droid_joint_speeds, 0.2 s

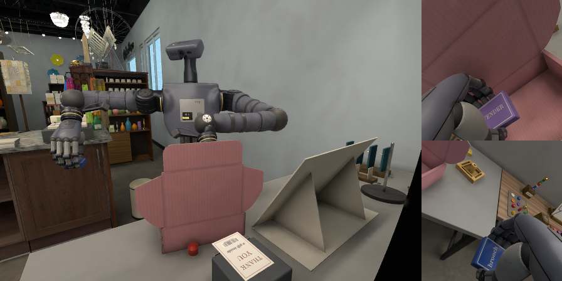R joints 57 94 -55 120 80 -55 22, 458 -400 1057, 0 0 -100, 99 16 0, 47, tips 16 14 124, 21 76 125, 5 76 125, -12 76 121, -27 72 110. L joints 77 20 -87 99 38 -87 86, 576 14 980, 6 0 -100, -99 -11 -6, 46, tips 16 -15 125, 21 -75 125, 4 -75 126, -13 -75 121, -28 -90 109. Torso joints 738. Base. Camera 1146 -72 1262, -96 15 -21, 16 99 0

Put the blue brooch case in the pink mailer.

[0.00, 0.00, 0.00, 0.00, 0.00, 0.00, 0.00, 0.66, 0.000, 0.000, 0.000, 0.000, 0.000, 0.000, 0.000, 0.000, 0.000, 0.000, 0.000, 0.000, 0.000, 0.000, 0.000, -0.04, -0.03, 0.05, -0.16, 0.17, -0.01, -0.05, 0.68, 0.000, 0.000, 0.000, 0.000, 0.000, 0.000, 0.000, 0.000, 0.000, 0.000, 0.000, 0.000, 0.000, 0.000, 0.000, 0.000, 0.000, 0.000, 0.00]
